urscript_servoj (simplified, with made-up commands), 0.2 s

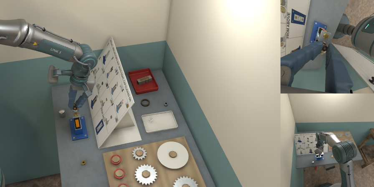R joints -38 34 97 4 65 -81, 419 317 167, -26 -13 -96, -85 -43 29, 15. Torso joints 244. Base. Camera 767 -478 1145, -6 68 -73, 99 13 4
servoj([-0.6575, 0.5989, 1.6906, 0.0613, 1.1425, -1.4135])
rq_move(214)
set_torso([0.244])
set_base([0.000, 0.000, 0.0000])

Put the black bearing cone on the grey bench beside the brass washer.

servoj([-0.6579, 0.5866, 1.6848, 0.0612, 1.1601, -1.4116])
rq_move(222)
set_base([0.000, 0.000, 0.0002])
